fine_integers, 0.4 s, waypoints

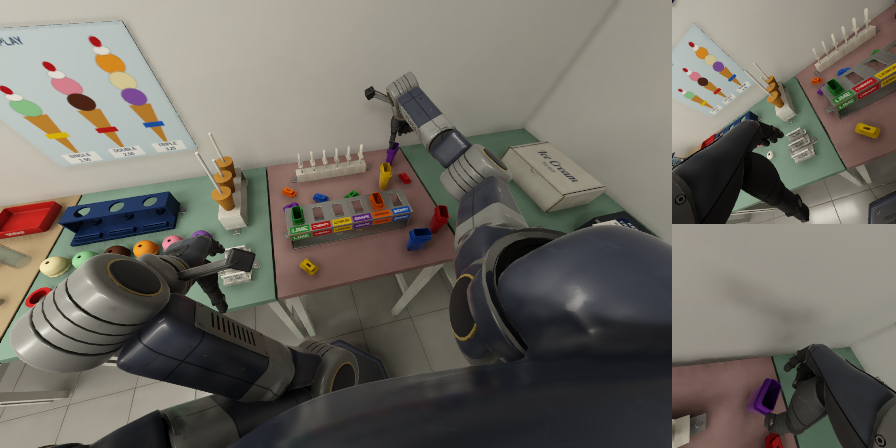R 692 -485 938, 0 0 -100, 63 -78 0, 46, tips 15 5 124, 15 88 125, 6 43 74, -10 40 66, -21 39 59. L 327 117 1025, 0 0 -100, -100 0 0, 96, tips 15 12 123, 21 -106 124, 4 -106 125, -13 -107 122, -28 -104 102. Base. Camera 101 -28 1420, 54 -20 -82, -36 -93 0
69194,-48521,93751,29607,10407,-12,4611,1468,472,12428,1470,8823,12544,643,4343,7379,-983,3999,6577,-2110,3910,5929,32731,11740,102459,22214,-22211,-44,9600,1503,1201,12308,2111,-10566,12423,401,-10620,12530,-1255,-10690,12154,-2815,-10436,10223,0,0,0

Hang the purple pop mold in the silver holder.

69039,-48445,91499,29665,10277,-25,3878,1467,1109,12429,1473,8128,12544,645,4344,7390,-991,3996,6568,-2083,3912,5932,32741,11733,102461,22211,-22211,-51,9600,1501,1196,12309,2112,-10565,12424,401,-10618,12530,-1257,-10691,12154,-2816,-10435,10223,6,-2,1
